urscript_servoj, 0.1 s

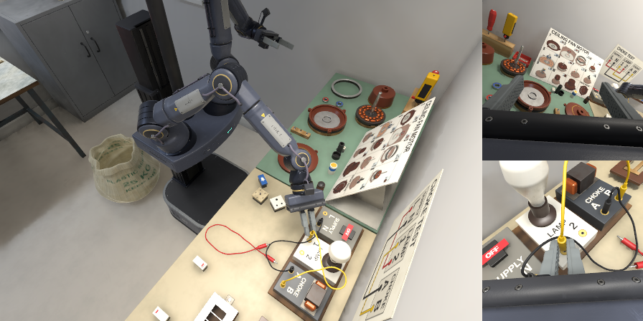R joints -37 68 -44 74 -45 32 96, 696 -186 85, 58 -51 -63, -66 -75 0, 10. L joints 55 -16 -42 139 69 89 60, 237 388 282, 99 -13 -7, -9 -90 43, 110. Torso joints 455. Base. Camera 750 -560 876, -39 47 -79, 80 60 -4
servoj([-0.6475, 1.1934, -0.7663, 1.2837, -0.7899, 0.5515, 1.6771]) # right
rq_move(231) # right
servoj([0.9520, -0.2801, -0.7411, 2.4215, 1.2129, 1.5558, 1.0385]) # left
rq_move(0) # left
set_torso([0.455])
set_base([0.000, 0.000, 0.0000])

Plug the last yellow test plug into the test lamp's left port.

servoj([-0.6464, 1.1926, -0.7677, 1.2842, -0.7905, 0.5487, 1.6773]) # right
rq_move(255) # right
